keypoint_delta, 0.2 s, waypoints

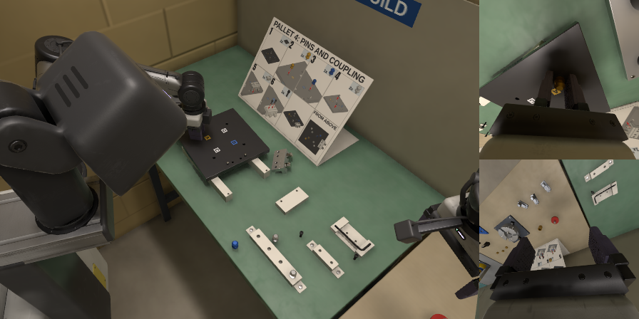R 316 502 228, 0 100 0, -26 0 96, 94. L -134 783 771, 0 100 0, 18 0 98, 23. Base. Camera 847, 0 77 64, 100 0 0

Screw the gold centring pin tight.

R500500500 L500500500480500499521500501 B500500500
